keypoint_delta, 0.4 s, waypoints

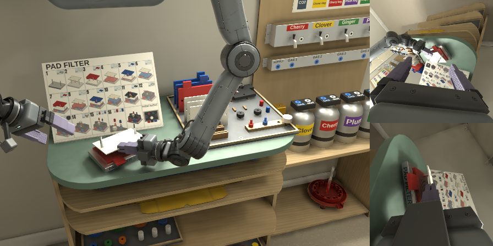R -220 671 974, -95 9 31, -7 -99 8, 2. L -347 491 780, 49 73 47, -87 43 25, 94. Base. Camera 735, -1 51 86, 100 1 0

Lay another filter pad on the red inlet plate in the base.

R500504501500507498500517498 L501498501498503498499503499 B500500500
